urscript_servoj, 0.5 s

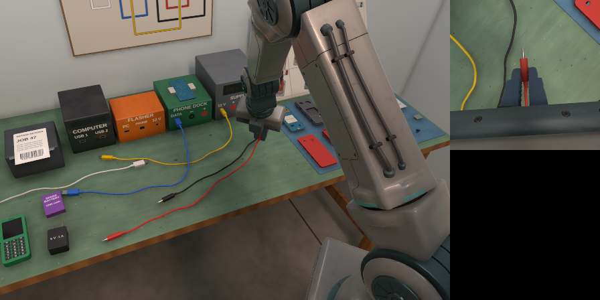R joints 25 41 -26 112 10 17 35, 388 -410 79, 0 -33 -94, -100 -4 2, 9. Torso joints 545. Base. Camera 217 328 718, 25 -69 -68, -92 -39 5
servoj([0.4394, 0.7079, -0.4556, 1.9582, 0.1722, 0.2955, 0.6062])
rq_move(234)
set_torso([0.545])
set_base([0.000, 0.000, 0.0000])

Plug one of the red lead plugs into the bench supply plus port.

servoj([0.6999, 0.7422, -0.1935, 1.7913, 0.0721, 0.3041, 0.2610])
rq_move(255)
set_base([0.000, 0.000, 0.0002])
